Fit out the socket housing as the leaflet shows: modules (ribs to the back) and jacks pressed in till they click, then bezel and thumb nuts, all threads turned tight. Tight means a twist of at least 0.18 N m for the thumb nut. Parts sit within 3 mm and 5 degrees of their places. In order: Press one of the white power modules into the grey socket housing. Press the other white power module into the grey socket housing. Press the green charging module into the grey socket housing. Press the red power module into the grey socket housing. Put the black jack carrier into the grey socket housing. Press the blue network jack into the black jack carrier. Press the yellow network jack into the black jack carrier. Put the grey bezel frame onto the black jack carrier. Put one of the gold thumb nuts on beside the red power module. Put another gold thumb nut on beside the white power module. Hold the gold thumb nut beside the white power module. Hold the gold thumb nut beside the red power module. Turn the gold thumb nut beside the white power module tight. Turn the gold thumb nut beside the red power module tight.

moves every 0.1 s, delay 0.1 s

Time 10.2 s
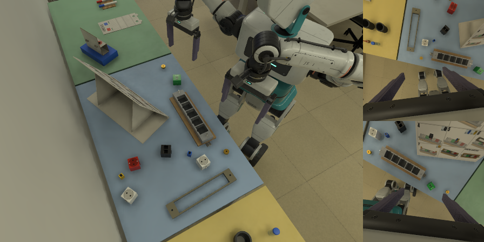C557 R503668449500600500424500565128e503615523 L554655362500600500424500564128e628601355

hold
R500498500 L500498500
R500491500e500491500 L500491500e500491500
R500483500e500482500 L500483500e500482500
R500477500e500478500 L500477500e500478500
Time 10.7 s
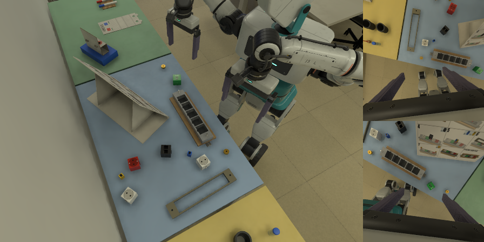C557 R503665449500600500424500565128e504614523 L554652362500600500424500564128e628599355

R500474500e501477499 L500474500e499478501
R500475500e501477499 L500475500e499479501
R500479500e501479500 L500479500e500480500
R500481500e500480500 L500482500e500480500
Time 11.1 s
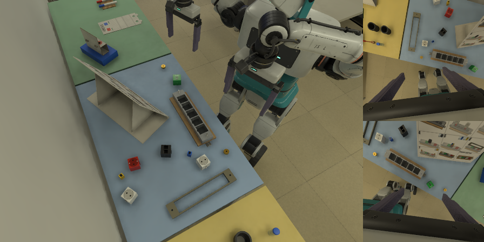C557 R503654449500600500424500565128e504604523 L554641362500600500424500565128e628589355

R500481500e500480500 L500481500e500480500
R500483500e499481500 L500482500e500480499
R500488500e498484501 L500487500e501482498
R500495500
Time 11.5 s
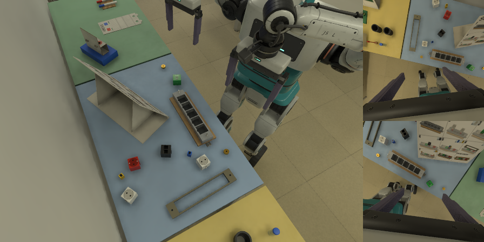C557 R503646449500600500424500565128e504595523 L554633362500600500424500565128e628580355

hold
hold
hold
hold
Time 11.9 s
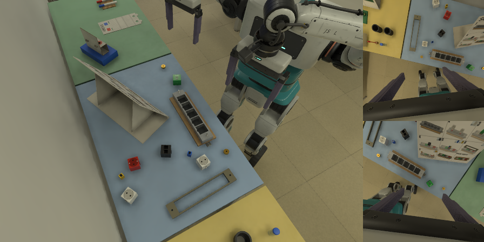C557 R503646449500600500424500565128e503593523 L554633362500600500424500564128e628578354

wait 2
R499500501499501500500
R499500502499502499500
R498501504499503499500e502503506
R497501504498503499500e503504508
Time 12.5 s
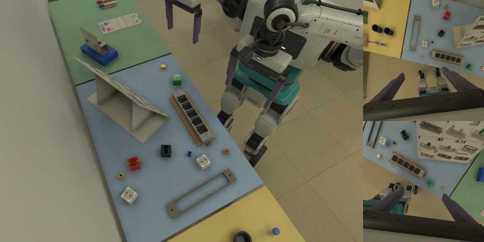C557 R503646450501600499425501566128e503594524 L554633362500600500424500564128e628578355

R497501504497504499500e502507509
R497502505497505498500e502509510
R497503506497505497500e503510511
R497504506496505497500e503513511
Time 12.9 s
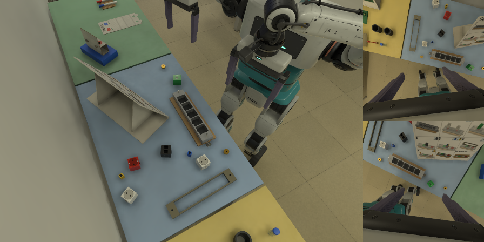C557 R502646452503600495429505570128e504597528 L554633362500600500424500564128e628578354

R497505505496505497500e502515512
R498506504496505496500e501516511
R499506503495505496500e501517510
R500507501495505495500e499520509
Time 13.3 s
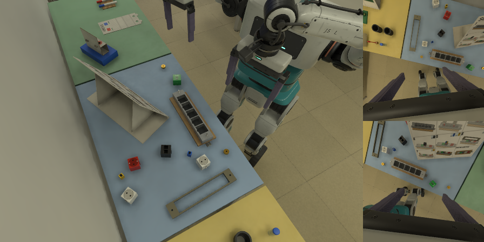C557 R500649454508599488435514575128e505604533 L554633362500600500424500564128e628578355

R502508499495504495500e498521507
R503509496495503494500e497521505
R504509494495502494500
R506509492495501494500e494522500
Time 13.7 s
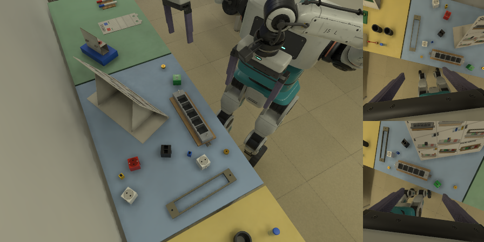C557 R501652453515597479442526577128e504614536 L554633362500600500424500564128e628578354

R508508489495500494500e491524496
R509508486496499495500e489523493
R510508485496497495500e487519489
R512506483497496495500
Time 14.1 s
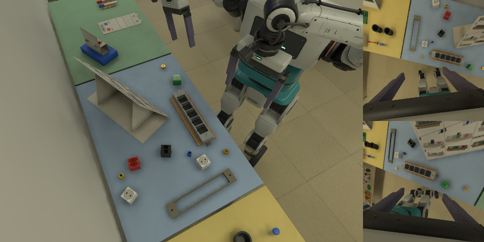C557 R504656449524593472445536575128e500624535 L554633362500600500424500564128e628578354

R514504482497495496500e486516484
R515504482498494497500e487510483 Le500498500
R515504482499494499500e487505481 Le500499501
R515502482500493500500e486503478 Le500501501
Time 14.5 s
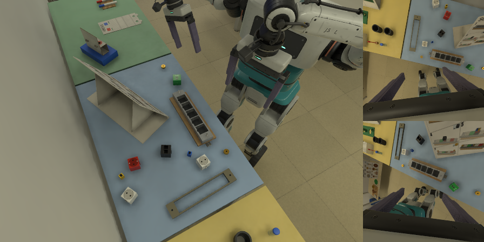C557 R510658441532590471442543569128e495631528 L554633362500600500424500564128e628578354

R515502483501493500500e486499477
R514501485502494501500e488495477 Le500497500
R513501487502494503500e490491478 Le500499501
R512501489503494505500e491489478
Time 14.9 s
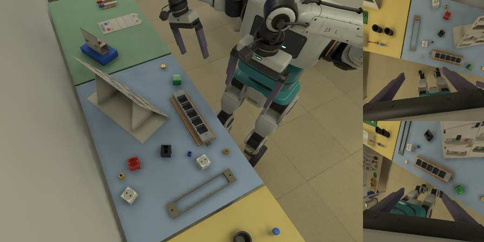C557 R517659434534591476435541564128e489630517 L554633362500600500424500564128e628577355

R510501491503494505500e492485480 Le500503499
R508502493504495506500e495481482
R506501494504496506500e496482484
R504501495504496507500e497482484
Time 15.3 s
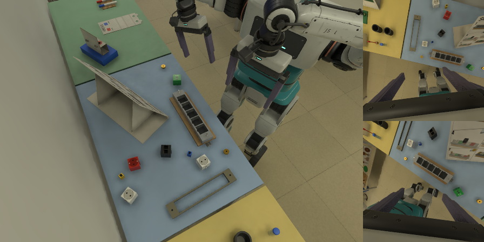C557 R522660430528595484426532559128e485624508 L554633362500600500424500564128e628578355

R502501497504497507500e499481485
R500500499504498507500e501479488
R499500500504499507500e502480490
R498501500504500507500e503480491
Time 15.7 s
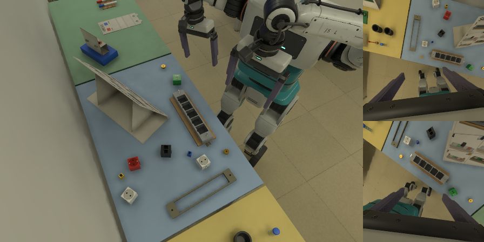C557 R523660428518598491421519557128e485615502 L554633362500600500424500565128e628578355

R497500501504500507500e503482493
R496499502503500506500e504484495
R496500502503500505500e504486496
R496500501502500505500e504487496
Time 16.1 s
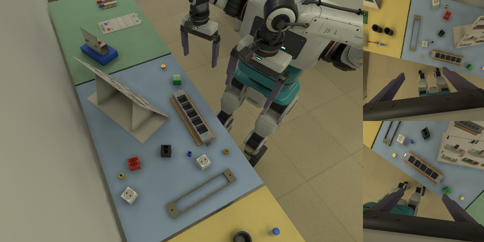C557 R521660429507600497419508558128e486607498 L554633362500600500424500564128e628578355

R496499501502500504500e503490498
R497499502501501503500e502494500
R498499501501501502500e502494499
hold
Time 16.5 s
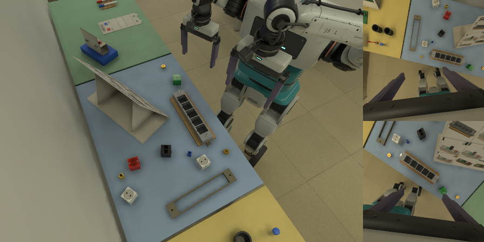C557 R520660429501600500419501559128e488603497 L554633362500600500424500564128e628578355

R500500500
hold
hold
L498506498500501500460
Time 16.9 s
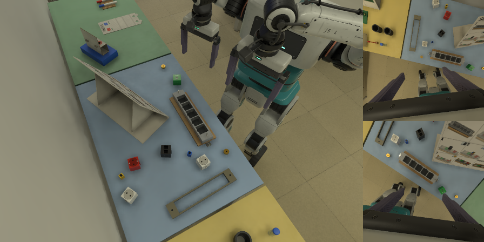C557 R519660429500600500419500559128e488602497 L554633362500600500424500564128e628578355

L495515496500501500460
L489528493500502500460
L485539491500503500460
L483547489500504500473e485518491
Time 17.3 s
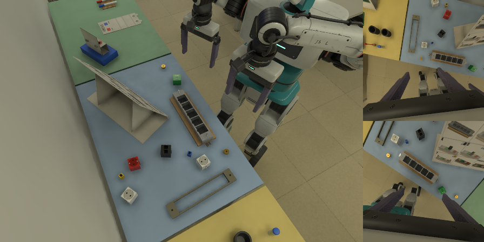C557 R519660429500600500419500559128e488602497 L551642359500600500425500566083e626581353

L481550487500505500500e484520492
L481551487500505501500e482524492
L481552487500504501500e482526493
L481552487499504500500e481527495
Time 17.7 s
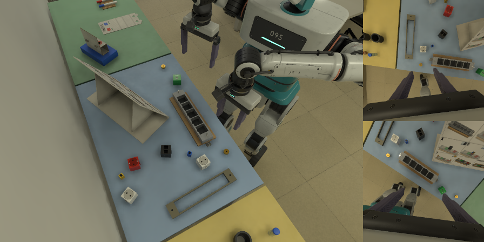C557 R519660430500600500419500559128e488602497 L543664354500600501430500572067e619591349

L481552487499505501500e480528496
L482552487500505501500e482530497
L484552487500505501500e481531499
L485553489499505501500
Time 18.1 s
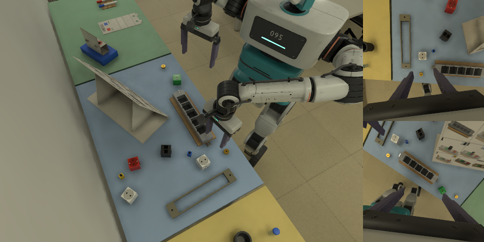C557 R519660429500600500419500559128e488602497 L535688348501600501436500576067e610604347

L486553490499506501500
L488549490500506500500
L489543492500505501500
L493531495499503501500e491519505
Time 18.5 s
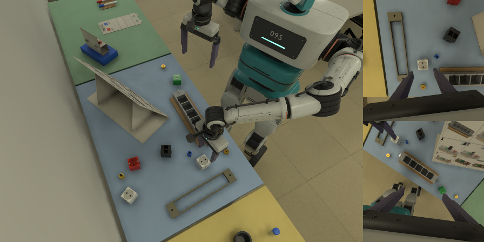C557 R519660429500600500419500559128e488602497 L530710344501600501442500582067e602619348

L496519497499502501500
L498510499
L500505500
hold
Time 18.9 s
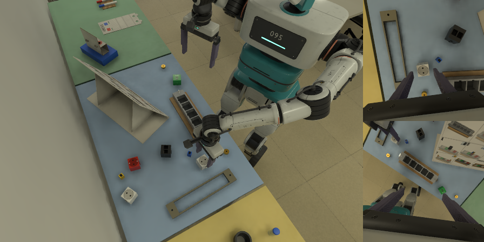C557 R519660429500600500419500559128e488602497 L528718343500600500445500583067e599626349

hold
hold
L499505499
L499511499
L499516499
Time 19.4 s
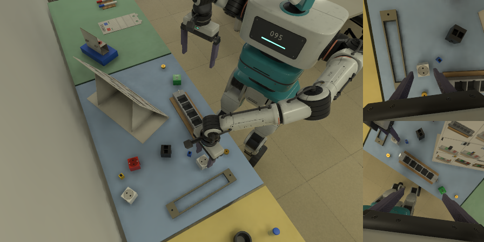C557 R519660429500600500419500559128e488602497 L528719342500600500445500583067e599627349

L500517499
L500513500
L500507500
L500503500
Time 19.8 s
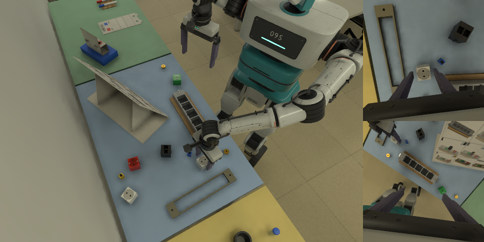C557 R519660429500600500419500559128e488602497 L528726342500600500445500583067e598631350

hold
hold
L500500500500500499460
L500499500500500499460
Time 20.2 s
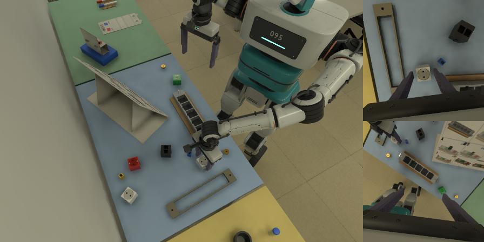C557 R519660429500600500419500559128e488602497 L528726342500600500445500583067e598632350

L500500501500500500460
L500500500
L500500499500500500460
L500500500500500500490
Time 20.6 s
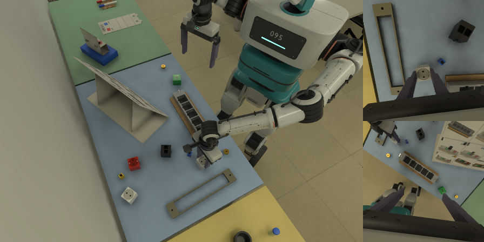C557 R519660429500600500419500559128e488602497 L528726342500600500445500583044e598632350

L500499501500501500490
L500492500500501500490
L500485500500502500500
L500476503500510500500e503482498
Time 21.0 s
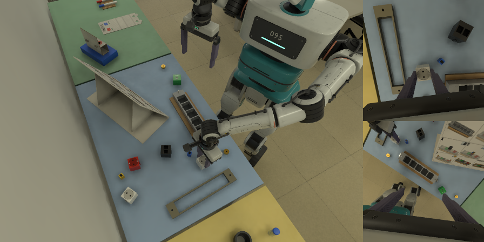C557 R519660429500600500419500559128e488602497 L528724342500600500446500584044e598631350

L500470507500519500500e503479498
L500471509500526500500e504482498
L500476512501530499500e503487500
L500475517501531499500e502486501
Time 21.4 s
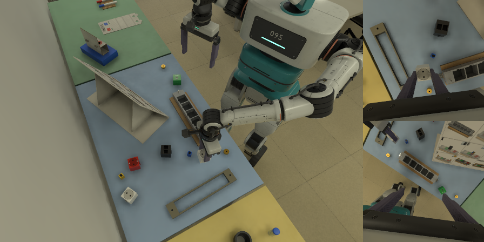C557 R519660430500600500419500559128e488602497 L528712345500600500475500597044e600623349

L500473524500531500500e502483501
L500475528500531500500e502485502
L500479530500531500500e499487504
L501486531500530499500
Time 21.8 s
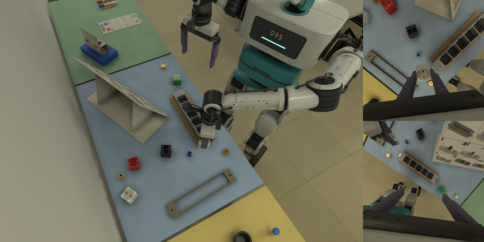C557 R519660429500600500419500559128e488602497 L528701356500600500522500597044e600617349

R500500500 L501491531500530499500
L500496532501531500500
L500501532501531500500e494500506
L501508532500530500500e491502508
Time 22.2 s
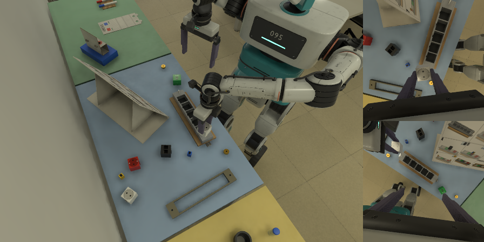C557 R519660429500600500419500559128e488602497 L528698370500600500565500576044e599614351

L500515530500527500500e491506508
L500524522501520500500
L501531512501511500500
L500528505500504500500
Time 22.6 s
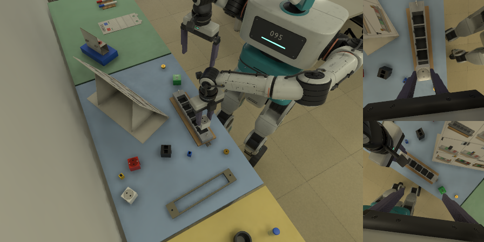C557 R519660430500600500419500559128e488602497 L528706381501600500587499549044e595617355

L500520501500501500500
L500511500
L500505500
hold
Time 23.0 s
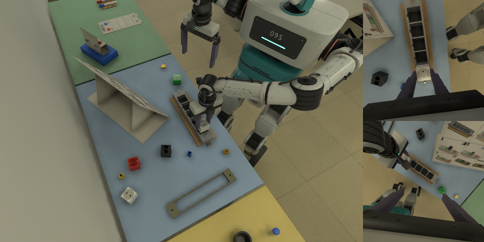C557 R519660429500600500419500559128e488602497 L528714382501600500588499547044e594623355

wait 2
L500501499
L500502497
L500503497
L500504499
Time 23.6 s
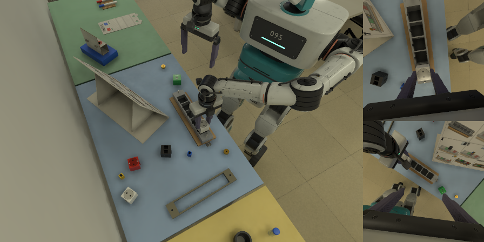C557 R519660429500600500419500559128e488602497 L528715382501600500588499547044e594624355

L500505500
L500506500
L500506500
L500506499
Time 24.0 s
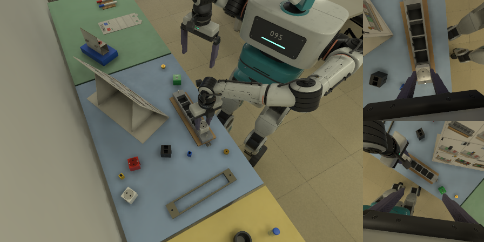C557 R519660430500600500419500559128e488602497 L528717382500600500588500547044e593625355

L500505499
L500505499
L500506499
L500507499e497500503
